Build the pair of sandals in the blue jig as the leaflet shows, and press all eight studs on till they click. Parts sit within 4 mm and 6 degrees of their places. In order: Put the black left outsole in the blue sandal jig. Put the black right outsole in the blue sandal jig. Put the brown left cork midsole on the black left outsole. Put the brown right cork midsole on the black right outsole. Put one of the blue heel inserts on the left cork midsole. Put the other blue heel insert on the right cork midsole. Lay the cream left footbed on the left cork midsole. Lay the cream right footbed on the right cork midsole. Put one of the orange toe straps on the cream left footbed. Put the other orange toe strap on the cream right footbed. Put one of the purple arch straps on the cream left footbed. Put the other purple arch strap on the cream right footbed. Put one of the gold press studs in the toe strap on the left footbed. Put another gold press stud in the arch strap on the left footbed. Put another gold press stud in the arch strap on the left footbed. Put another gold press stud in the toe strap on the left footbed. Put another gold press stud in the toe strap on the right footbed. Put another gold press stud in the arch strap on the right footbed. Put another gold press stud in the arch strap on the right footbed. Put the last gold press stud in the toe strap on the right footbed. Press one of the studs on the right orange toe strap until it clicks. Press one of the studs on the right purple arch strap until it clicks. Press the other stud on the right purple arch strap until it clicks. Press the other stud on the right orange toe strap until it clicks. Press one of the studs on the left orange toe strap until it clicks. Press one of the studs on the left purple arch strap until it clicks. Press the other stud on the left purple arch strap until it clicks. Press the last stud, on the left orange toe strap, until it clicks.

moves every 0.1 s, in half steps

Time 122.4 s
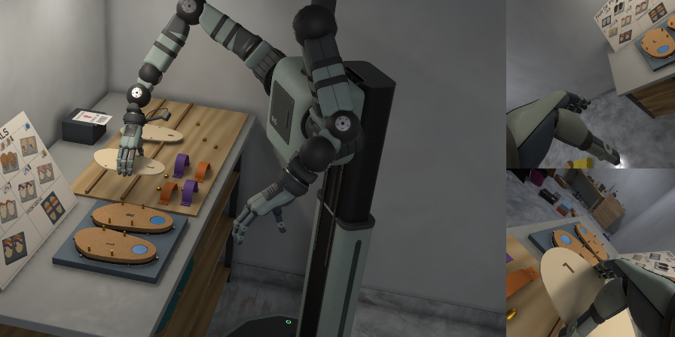C528 R438728669507600496481498402081t513481599i517596600m503597601r489597598e470625724 L523682531500600500594500533081t513510603i518411604m503410605r489410602e543589583

R507486374499496502500
R507488376
R507490374498498499500
R507492374498496499500t499505502i500492503r500496501
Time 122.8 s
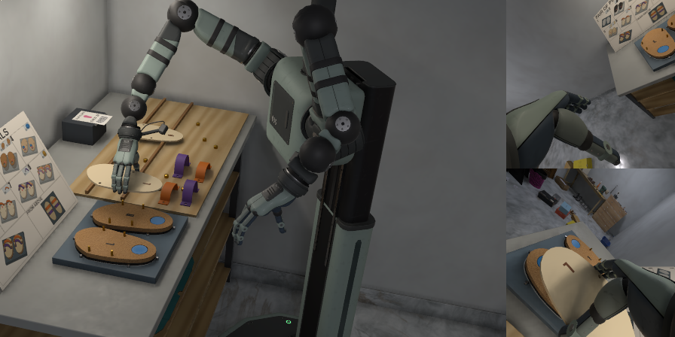C528 R439725641507600496483498402081t513482599i517596600m503597601r490597598e466625706 L523682531500600500594500533081t513510603i518411604m503410605r489410602e543589583

R507494376
R507496376499498502500
R506502377
R506510382499498502500t498506502r500498501
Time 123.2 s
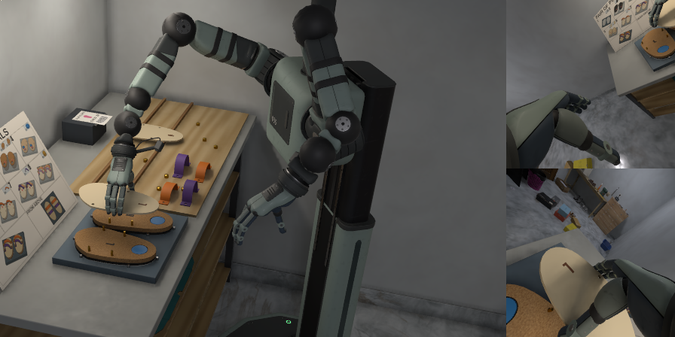C528 R440725614507600496485497401081t513481599i518596600m503597601r489596598e466630685 L523682531500600500594500533081t513510603i518411604m503410605r489410602e543589583

R507520408
R506526438
R500518472
R500504494
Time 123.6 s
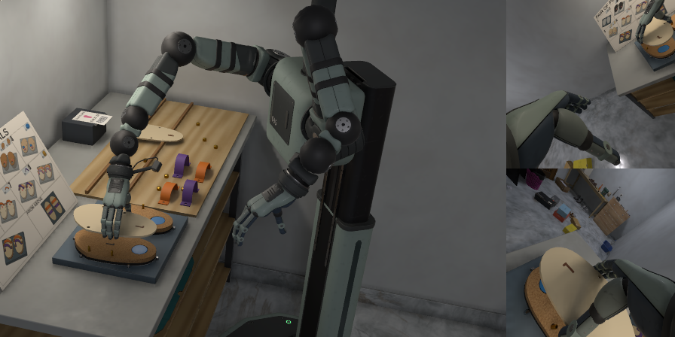C528 R441730598507600497486498401081t513481599i518596600m503597601r489597598e467638674 L523682530500600501594500533081t513510603i518411604m503410605r489410602e544589583

hold
hold
R501498503
hold
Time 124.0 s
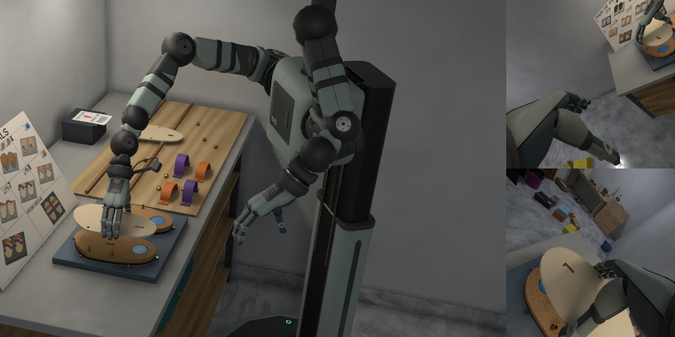C528 R441730598507600496485497401081t513481599i518596600m503597601r489597598e467638674 L523682531500600500594500533081t513510603i518411604m503410605r489410602e544589583

R500500506r500496502
R499500508
hold
hold
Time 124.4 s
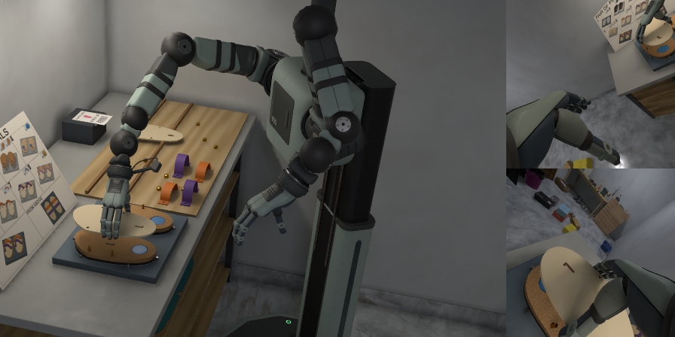C528 R441730599507600496485497401081t513481599i518596600m503597601r489597599e467638674 L523682530500600500594500533081t513510603i518411604m503410605r489410602e544589583

hold
R504526501498498499500t499506502r500495502
R504552501
R503556503498498499500
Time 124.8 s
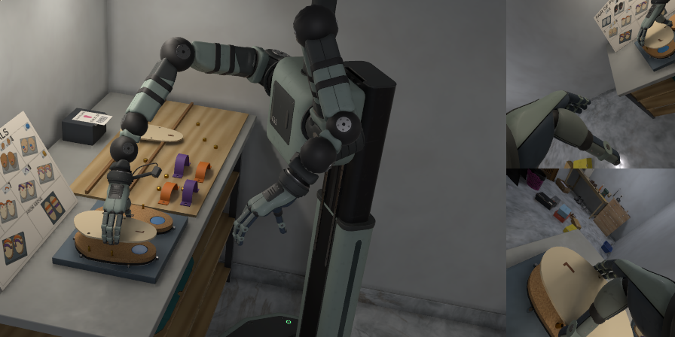C528 R441734599507600496486497401081t513481599i518596600m503597601r489596599e466643673 L523682530500600500594500533081t513510603i518411604m503410605r489410602e544589583

R501540503497500501500
R504524501
R504512501
R501510503
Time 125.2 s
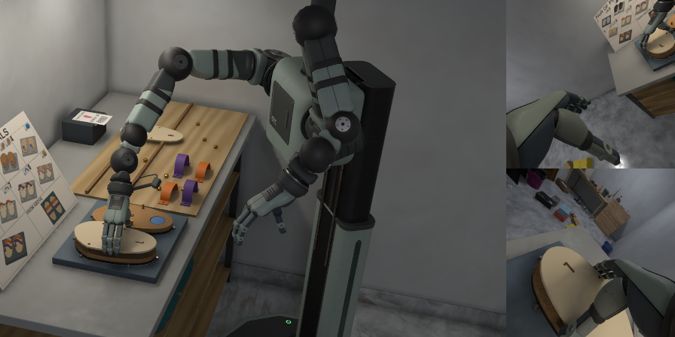C528 R441743599507600495486496401081t513481599i518596600m503597601r489596599e465648672 L523682530500600500594500533081t513510603i518411604m503410605r489410602e544589583

R501512503
R501512503
R501512503
hold
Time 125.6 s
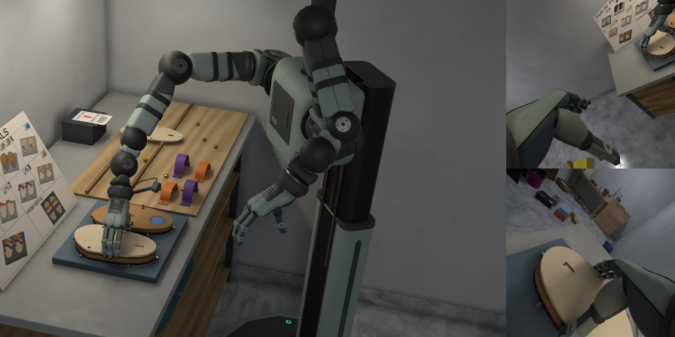C528 R441745599507600495486496401081t513481599i518596600m503597601r489596599e465651672 L523682530500600501594500533081t513510603i518411604m503410605r489410602e544589583

hold
hold
hold
Rt498504502i500494502r501496501
Rt499501501i500498501m500499500r500499500
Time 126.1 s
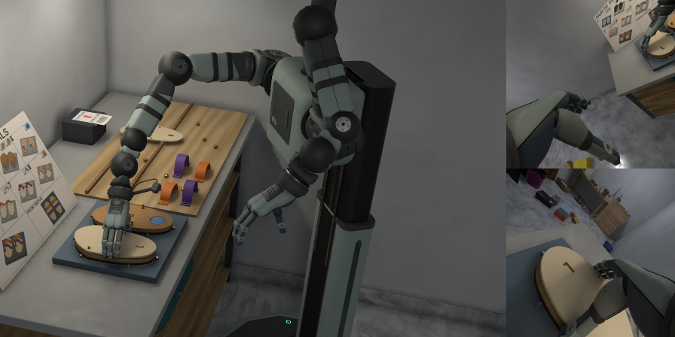C528 R441746599507600495486496401081t513480598i518596600m503597601r489596599e465651672 L523682530500600500594500533081t513510603i518411604m503410605r489410602e544589583

Rt500500499i500501500m500501500r500501500
Ri500501499m500501499r500501499
Rt500500499i500501499m500501499r500501499
Rt500499500i500501499m500501499r500501499
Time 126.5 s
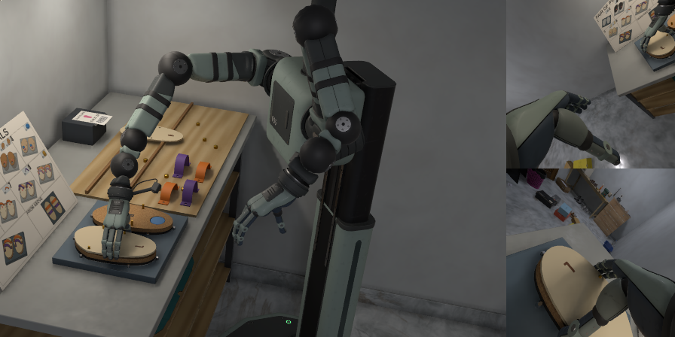C528 R441746599507600495486496401081t514480597i518598599m503598600r489598598e465651672 L523682530500600500594500533081t513510603i518411604m503410605r489410602e544589583

R502498501t500496498i500503498m500504498r500503498
Rt499494496i500507495m500507495r500507495
Rt497492494i500508494m500509494r500510493
Rt499495496m500506495
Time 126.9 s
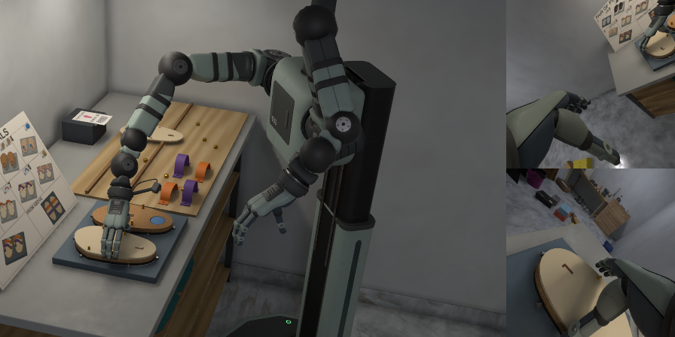C528 R441746599507600495486496401081t512472593i518605594m503606595r489606592e465651672 L523682530500600500594500533081t513510603i518411604m503410605r489410602e544589583

Rr500504497
hold
R502494505
R501474509e497484514
R501452520
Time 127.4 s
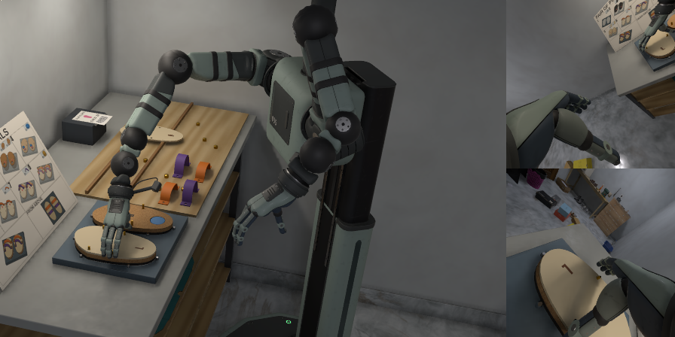C528 R441744599507600495486496401081t513471592i518606593m503607594r489608591e465649673 L523682530500600501594500533081t513510603i518411604m503410605r489410602e544589583

R502448559
R503458600500498500500
R501470626
R501480632
